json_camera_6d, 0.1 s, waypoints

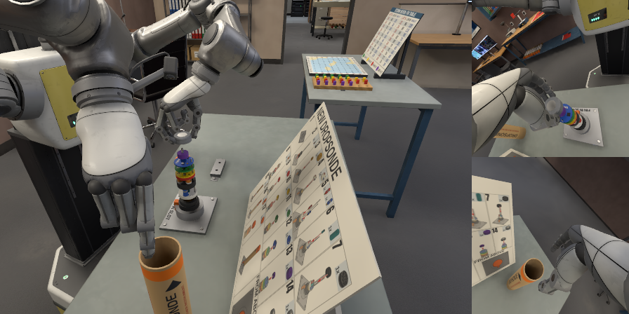R -115 81 360, 2 85 52, 32 49 -81, 48, tips 11 7 134, 16 95 135, 7 47 80, -11 43 71. L -131 -55 695, 2 85 53, 93 -21 30, 36, tips 14 -25 134, 26 -77 136, 7 -78 135, -12 -46 60. Base. Camera 566, -1 -86 -52
{"right": {"position": [-0.115, 0.081, 0.360], "rotation": [0.946, -0.184, 0.268, 0.324, 0.486, -0.812], "gripper": 0.048, "thumb": [0.011, 0.007, 0.134], "index": [0.016, 0.095, 0.135], "middle": [0.007, 0.047, 0.080], "ring": [-0.011, 0.043, 0.071]}, "left": {"position": [-0.131, -0.055, 0.695], "rotation": [-0.365, -0.485, 0.795, 0.931, -0.205, 0.302], "gripper": 0.036, "thumb": [0.014, -0.025, 0.134], "index": [0.026, -0.077, 0.136], "middle": [0.007, -0.078, 0.135], "ring": [-0.012, -0.046, 0.060]}, "base": [0.000, 0.000, 0.000]}

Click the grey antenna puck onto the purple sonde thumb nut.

{"right": {"position": [-0.114, 0.080, 0.360], "rotation": [0.946, -0.188, 0.265, 0.324, 0.487, -0.811], "gripper": 0.048, "thumb": [0.011, 0.007, 0.134], "index": [0.016, 0.095, 0.135], "middle": [0.006, 0.047, 0.080], "ring": [-0.011, 0.043, 0.071]}, "left": {"position": [-0.133, -0.042, 0.696], "rotation": [-0.373, -0.480, 0.794, 0.928, -0.205, 0.312], "gripper": 0.022, "thumb": [0.015, -0.046, 0.128], "index": [0.025, -0.066, 0.133], "middle": [0.006, -0.067, 0.132], "ring": [-0.011, -0.046, 0.060]}, "base": [0.000, 0.000, 0.000]}
